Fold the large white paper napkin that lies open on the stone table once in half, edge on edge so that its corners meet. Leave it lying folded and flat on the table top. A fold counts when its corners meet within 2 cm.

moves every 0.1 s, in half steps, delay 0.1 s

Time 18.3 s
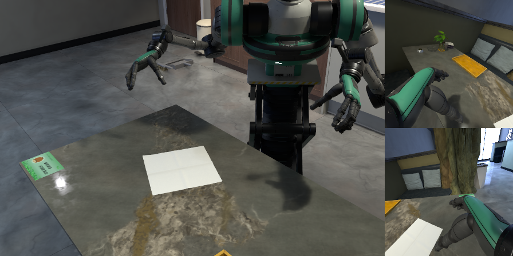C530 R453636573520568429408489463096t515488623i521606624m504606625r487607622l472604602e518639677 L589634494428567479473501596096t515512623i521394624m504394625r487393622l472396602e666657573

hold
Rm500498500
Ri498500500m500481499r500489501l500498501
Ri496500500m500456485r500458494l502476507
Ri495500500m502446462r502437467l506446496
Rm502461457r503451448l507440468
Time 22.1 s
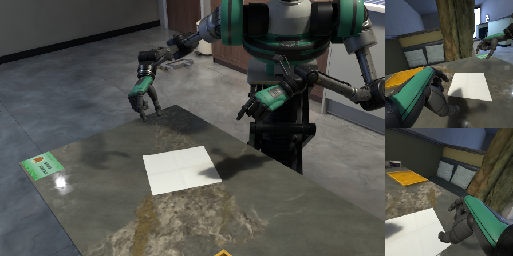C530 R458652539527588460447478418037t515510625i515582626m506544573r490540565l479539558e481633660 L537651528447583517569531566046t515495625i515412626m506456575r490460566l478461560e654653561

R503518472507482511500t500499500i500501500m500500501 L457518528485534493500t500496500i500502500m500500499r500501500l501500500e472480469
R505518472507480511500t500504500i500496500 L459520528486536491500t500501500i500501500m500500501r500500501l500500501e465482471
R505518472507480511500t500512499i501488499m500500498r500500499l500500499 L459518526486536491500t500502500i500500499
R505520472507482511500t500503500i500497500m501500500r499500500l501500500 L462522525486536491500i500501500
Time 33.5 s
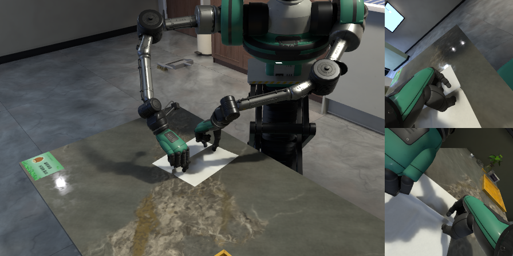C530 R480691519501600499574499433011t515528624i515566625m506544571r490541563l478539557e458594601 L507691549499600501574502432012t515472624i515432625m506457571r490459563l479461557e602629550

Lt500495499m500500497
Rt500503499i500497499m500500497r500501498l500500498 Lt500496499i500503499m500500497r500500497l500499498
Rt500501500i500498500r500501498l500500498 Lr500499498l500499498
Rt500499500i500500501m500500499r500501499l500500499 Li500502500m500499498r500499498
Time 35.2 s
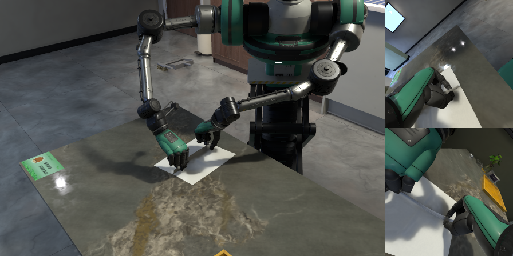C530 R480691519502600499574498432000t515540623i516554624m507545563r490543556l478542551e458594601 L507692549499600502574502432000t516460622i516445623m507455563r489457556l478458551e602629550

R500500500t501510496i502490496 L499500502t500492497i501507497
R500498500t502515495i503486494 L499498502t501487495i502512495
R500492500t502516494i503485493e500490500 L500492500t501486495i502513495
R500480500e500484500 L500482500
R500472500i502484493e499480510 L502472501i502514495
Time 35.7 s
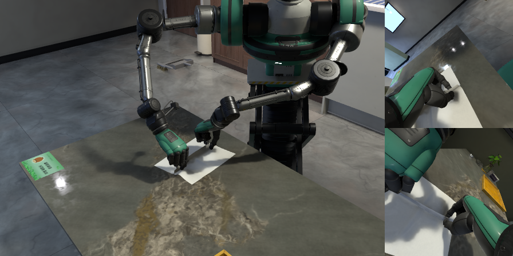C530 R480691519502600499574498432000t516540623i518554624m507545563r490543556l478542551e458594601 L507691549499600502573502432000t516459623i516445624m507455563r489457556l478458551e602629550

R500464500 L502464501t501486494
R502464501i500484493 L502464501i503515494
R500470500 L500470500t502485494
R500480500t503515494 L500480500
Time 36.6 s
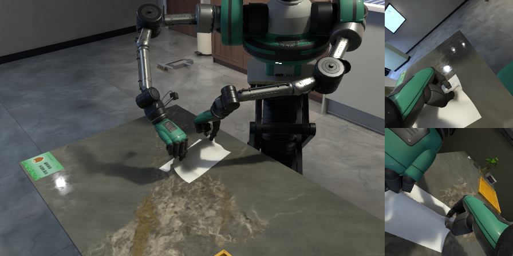C530 R480681519501600499574498432000t511541622i517553624m507545563r490543556l478542551e457590605 L507682549499600502574502432000t516459623i518445624m507455563r489457556l478458551e604626547

R500488500 L500488500
R500474500 L502474501e505480487
R503454497 L505454498e510464478
R509442492 L509444492501500503500e517464476
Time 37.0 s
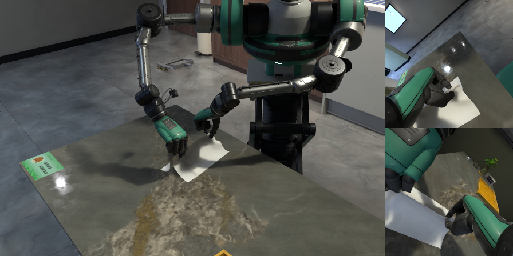C530 R480678519502600499574498432000t511541622i517553624m507545563r490543556l478542551e457589606 L507678549499600502573502432000t516459623i518445624m507455563r489457556l478458551e604624546

R524446481503500503500 L522448480506500506500e533472471
R536462468508500507500 L539462467513500513500e550488471
R545486456511500512500 L549488455520500517500e563506475
R551504450512500515500 L553510448522500522500e564524486
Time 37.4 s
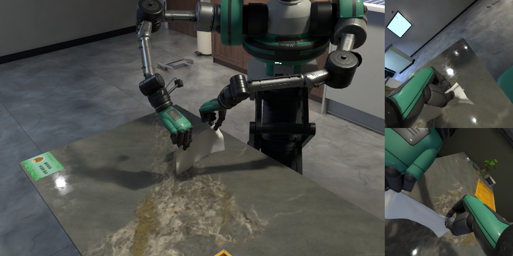C530 R485668515498600502574503432000t512541622i517553624m507545563r490543556l478542551e458585604 L512668544492599507573511433000t516459623i518445624m507455563r489457556l478458551e611619540

R552524452514500515500 L553526450525500525500e559546499
R550526452514500515500 L552528452526500528500e549554510
R549532455514500515500 L551534456526500528500e534554518
R546534457511500517500 L549538455527500526500e518546521
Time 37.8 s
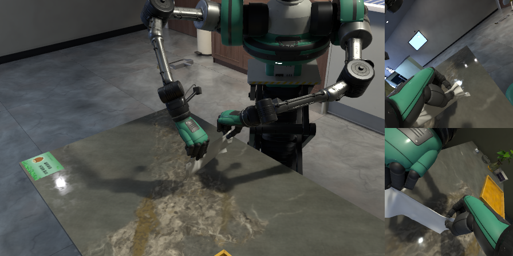C530 R495672506489599511573516433000t512541622i517553624m507545563r490543556l478542551e467577584 L522672536476594522569533436000t516459623i518445624m507455563r489457556l478458551e623627539

R544540458510500514500e553514425 L546544459524500523500t501485494i502516493
R541544461509500511500e547530438 L540546463519500519500e495520513
R531542470506500508500e535534453 L531544470512502515500i501516493e476514515
R524536479502500505500e523534470 L522538478508502509500e468506512
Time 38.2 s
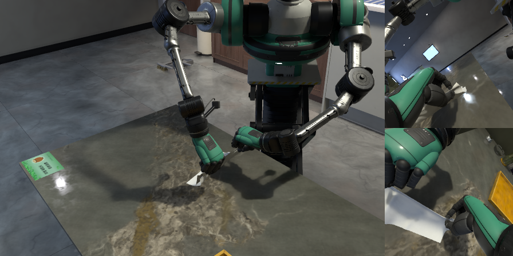C530 R505682497478595521570530436000t512541622i517553624m507545563r490543556l478542551e479579568 L532682526459583538561556444000t518458623i520445625m507455563r489457556l478458551e625634543

R515524486501500503500 L515528488e475498506
R509516492 L509518492e485494501
R504506495 L504506495500500500500e492494499
L503502499e498498499
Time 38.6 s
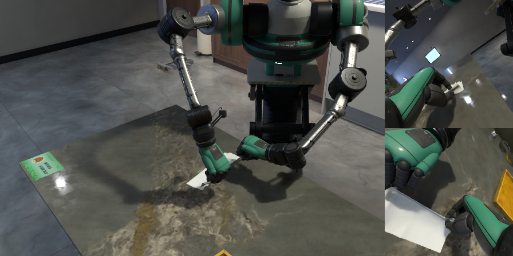C530 R508687494476595522570532436000t512541622i517553624m507545563r490543556l478542551e483584563 L535687524456580540559559445000t516458623i517445625m507455563r489457556l478458551e620635544

R500500500
hold
hold
Rt505510497i502490496m500500502r500499502l501499501 Lt500491497i501511496m500500502r500500502l501501501
Rt504499500i500500499m500499507r500499504l500499503 Lt499502500i499501499m500503505r500501503l501502505
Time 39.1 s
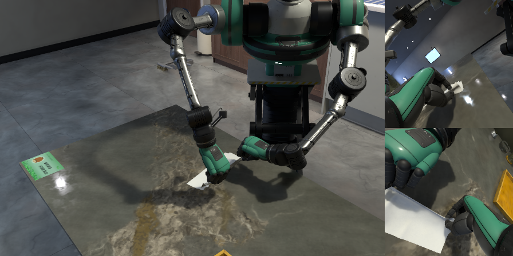C530 R508687494476595522570532436000t512541622i517553624m507545563r490543556l478542551e483585563 L535688524456580540559559445000t516458623i517445625m507455563r489457556l478458551e620634544

Rt503492502i498507501r500498508l501497506 Lt499509502i498494501m499501507r501502508
Rt503490502i498508501m499499508r500499505l501498506 Lt499510502i498493501m499501509r500501505
Ri498507501 Lt500508501i499494501r500500502l500500502
Rt500497500r500500502 Lr500500502l500500502
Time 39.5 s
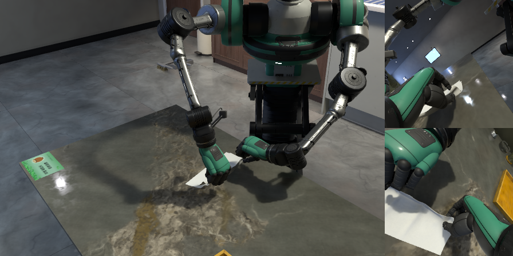C530 R508687494476595522570532436003t515533624i516560625m506543572r490541563l479539558e483585563 L535688524456580540559559445004t515467624i515439625m506457572r490459563l478460556e620634544

Ri500501500m500500502l500500502 Lt500501500
Rt500498500i500502500r500500502 Lt500501500i500499500r500500502l500500502
R505496498499500497500l500500501 L503498499499500497500t500501500r500500502
R509490492496500494500t500497500i499503500r500499501 L504494495497500497500t500503500i500498500
R513478487491500490500t500497500i499504500 L510490491494500494500t500504500i499497500l501501501
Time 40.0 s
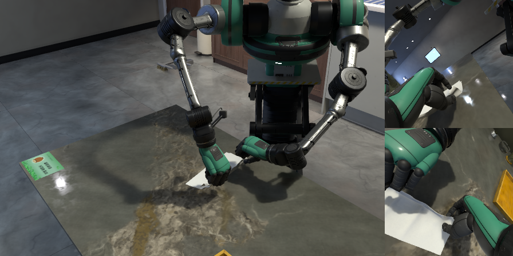C530 R508687493477595522570531436007t515531624i516563625m506543575r490541565l479539560e483585563 L535688524457581540559559445007t515469624i516437625m506457574r490459565l478460559e620634544

R515468486487500487500t500497500 L512484489491500490500t500502500
R512452489482500483500t500494500i500507500 L515476488489500488500t500506500i499493500
R505440498480500478500t500497500i500503500 L515468488486500487500t500502500i500497500
R493428508477500473500t500493500i500507500 L514456490484500484500t500506500i500493500
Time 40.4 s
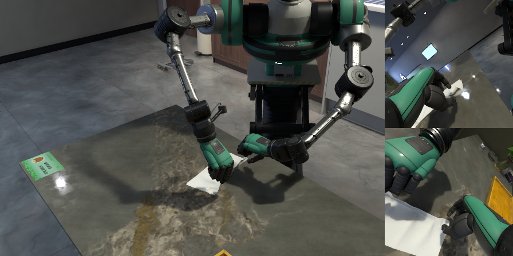C530 R511682491484598515572522434012t515528624i515566625m506543575r490540566l479539560e479584567 L537685522461585536562553443011t515472624i515435625m506457574r490459566l479461560e625632541

R478426522475500473500t500497500i500502500 L509446492483500482500t500502500i500498500
R463428534474500472500t500493500i500507500 L506438496483500482500t500507500i500493500e528450474
R453438545475500473500t500490500i500510500e441518607 L502434501483500482500t500511500i500490500
R452456547481500476500e456520593 L499438504484500484500
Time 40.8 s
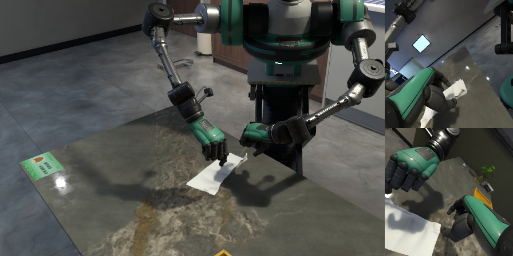C530 R508665494504600495574493433022t515521624i515573625m506543575r490540566l479539560e465585584 L540674519473593524568536437021t515478624i515428625m506457574r490459566l479461560e633625537

R459472541486500480500 L496446505487500487500
R470490532490500486500 L497462503492500491500i500498500
R479492518492500491500 L498470499496500494500
R490500511 L499486502
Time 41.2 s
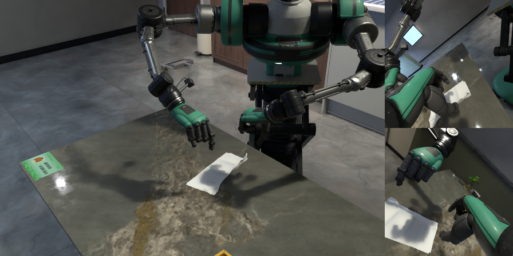C530 R500658501517597483571476434035t515512624i515582625m506543575r490540566l479539560e458590601 L540664520482597516571524434035t515488624i515419625m506457574r490459566l479461560e635616533

hold
R500500500
hold
Rt501504500i500497500 Lt501496500i500503500
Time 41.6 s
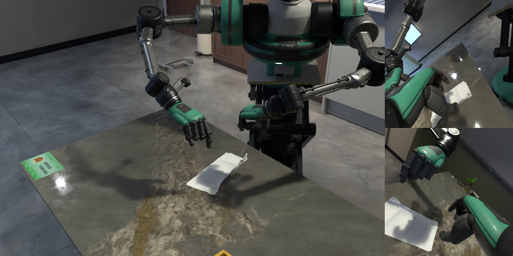C530 R498658503520596481571472435035t515512624i515582625m506543575r490540566l479539560e457591604 L539661520484598515572522434035t515488624i515419625m506457574r490459566l479461560e635615533

R503512499t501510500i500491500 L494504506498500499500t501491500i500508500
R505526498503500503500t500508500i500491500 L485510514t500496500i500506500
R510546497506500506500i500496500m500500498r500500499l500500499 L475520525495500496500t500495499i500505499m500500499r500500499l500500499
R513562494508500509500t500499500i500499500m500500499r500500501l501500500 L468526533494500494500t500499500i500502500m501500500r500501500l501500500
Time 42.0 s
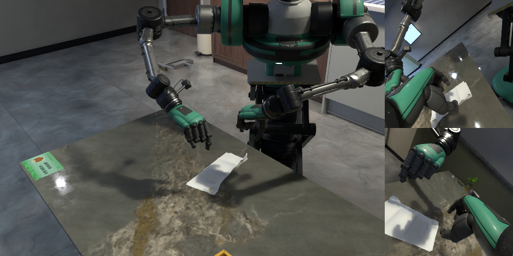C530 R499661503519596482571474435024t515519624i515575625m506543575r490540566l479539560e458591602 L538662521484598514572521434026t515482624i515424626m506457574r490459566l479461560e634615533

R516572491509500510500t500503500i500496500r500500501 L462534538492500491500t500497500i500504500l500500501
R517574489511500512500t500504500m500500501e522496440 L462540538491500490500t500497500i500504500m500500501l500500501
R520570486512500515500t500501500i500499500 L465546535489500490500t500496500i500504500
R522560484514500515500t500505499i500495499m500500499r500500498l500500499 L471548530489500490500t500499500i500501500
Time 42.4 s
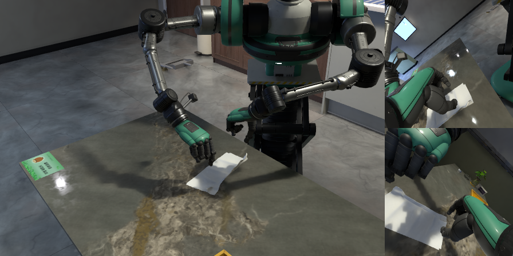C530 R502675501513599489573483433020t515522624i515571625m506543574r490540566l479539560e461591592 L531669528490599509573513433021t515479624i515429625m507457574r490460566l479461560e627616534

R519552487514500515500t500502500i500499500m500501500r499500500l499500500 L479550525491500490500t500495499i500505499m500500498r500499498l500500498
R515540488510500514500t500503500i500498500r500500499 L485544514491500490500t500501500i499500500m500499500r500499500l500500499e473502504
R511532491t500499501i500501501m500500501r500500501e529488457 L494536506t500497500i500504500m500500499r500500499e482504502
R506524496t500503500i500497500m500500499r500501500l501500499e524488468 L499530502t500500501i500499501m500500501r500500501e492510504
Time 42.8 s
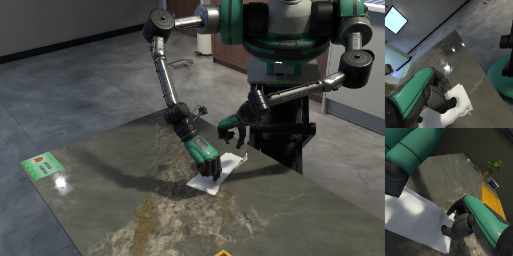C530 R505687498502600498574497433016t515525624i515569625m506544574r490540566l478539560e468589578 L526680533498600502573503432016t515476624i515432625m506457573r490460565l478461559e620617536

R501510496499502502500t500499500i499500500m500500501l501500500 L503520499t500498500i500503500
R501508503m500500501 L503514499t499500500i500498500
Ri500501500m500500501 Li500499500
Lt500501500
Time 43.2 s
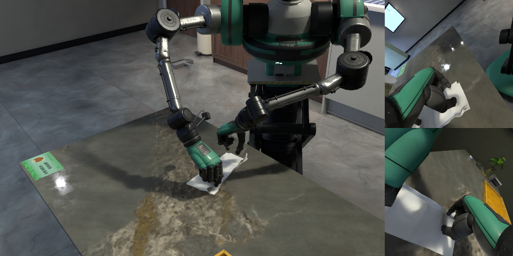C530 R506690497501600499573499432015t515526624i515569625m506543574r490541566l479539559e472587574 L526684533499600501573501432015t515475624i515432626m506457574r490460566l478461559e619619537

Rr500499500
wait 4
R499500502
hold
hold
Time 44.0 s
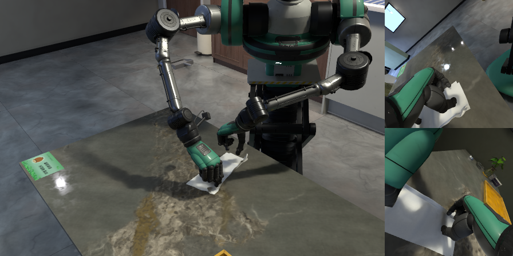C530 R506691498501600499573499432017t515524624i515569625m506543574r490540566l479539560e472587574 L526685532499600501573502432017t515476624i515431626m506457574r490460566l478461559e619619537

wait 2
L506504496
L509508492
L513510487
L515508486
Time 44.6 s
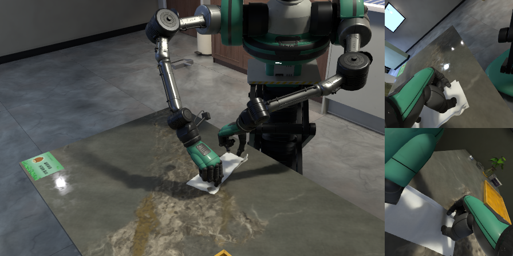C530 R506691498501600499573499432017t515524624i515569625m506543574r490540566l479539560e472588574 L527686532499600501573502432017t515476624i515431626m506457574r490460566l478461559e620620537

L516506484
L516506484
L518506485
L517508487
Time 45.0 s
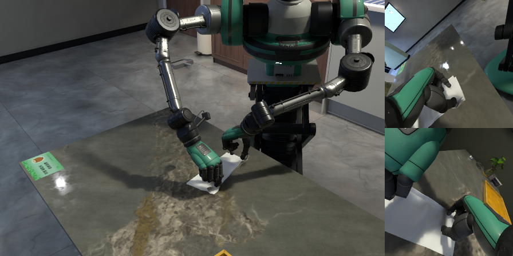C530 R506691498501600499573499432017t515524624i515569625m506543574r490540566l479539560e472588574 L530687528499600501573502432017t515476624i515431626m506457574r490460566l478461559e622620537

L512510489
L510510491
L508510494
L506510496
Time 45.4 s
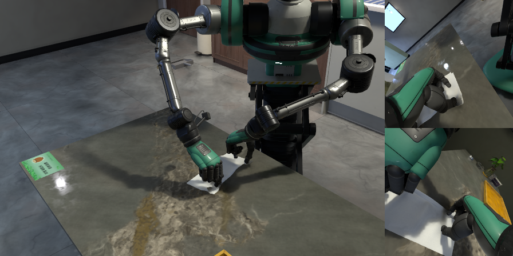C530 R506691498501600499573499432017t515524624i515569625m506543574r490540566l479539560e472588574 L533689526499600501573502432017t515476624i515431626m506457574r490460566l478461559e623622537

L503508497
L500506500
hold
hold
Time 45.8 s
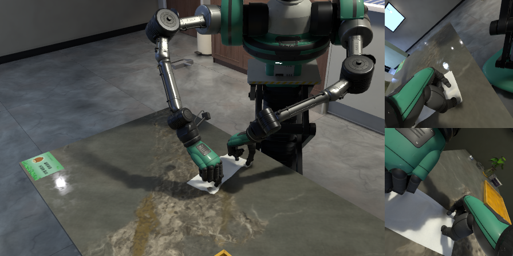C530 R506691498501600499573499432017t515524624i515569625m506543574r490540566l479539560e472587574 L534691525499600501573502432017t515476624i515431626m506457574r490460566l478461559e623622537

L500502500
R500496500 L500498500
R500486500 L500486500i499499500
R500470500497502497500t500498500i500501500 L502468501501500503500t499501501i499498500
R499450502492508493500e474488538 L503450499506500506500t500501500i500498500e518482489
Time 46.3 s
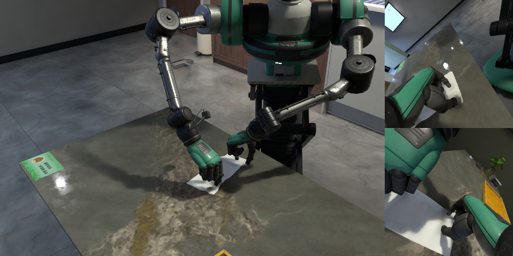C530 R506689498501600499573498432017t515524624i515569625m506543574r490540566l479539560e471587574 L533689525499600501573502432017t515476624i515431626m506457574r490460566l478461559e623622537

R496442505486516491500t500496500i500504500e463492559 L505442498513500513500t500504500i500496500e522486491
R493444508481524487500e460500569 L508444496516500516500t500503500
R490450509477526486500t500496500i499504500e460510575 L510452495519500519500t500503500i500497500
R490458511475528485500 L511460493521500520500t500503500i500497500
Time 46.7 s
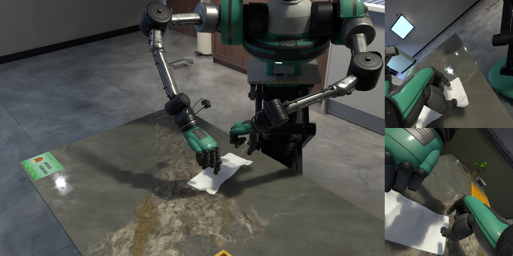C530 R505679498506599489565488425022t515521624i516573625m506543574r490540566l479539560e465585585 L534679525491599508573512432022t515479624i515427626m506457574r490460566l478461559e628619535

R487464513476528483500t500496500i500504500 L511464491521500520500t500504500i500497500
R483462513476528483500 L515462488520500522500t500504500i500497500
R476464521478526484500t500497500i500504500 L521464488520500522500t500503500i500497500
R469460528477526486500t500496500i500504500 L527460484519500519500t500504500i500496500
